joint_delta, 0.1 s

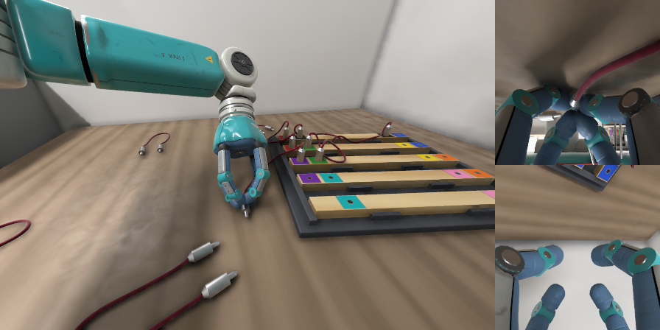R joints 42 94 -25 123 71 -82 59, 459 -456 208, 51 -23 -83, 81 -20 55, 35, tips 0 -24 123, 24 0 123, 0 24 123, -24 0 123. L joints 78 10 -75 56 -63 99 20, 365 -12 17, -70 -7 -71, 56 -66 -49, 2, tips 0 10 120, 14 0 122, 0 -5 116, -4 0 116. Torso joints 367. Base. Head -3 32. Camera 167 -5 200, 85 -4 -52, -5 -100 0

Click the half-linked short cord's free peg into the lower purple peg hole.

R500500500500501500500499t500499500i500500500m500500500r500500500 L503512505523501494506498t500472474i459500454m500531465r530500466 B500500500
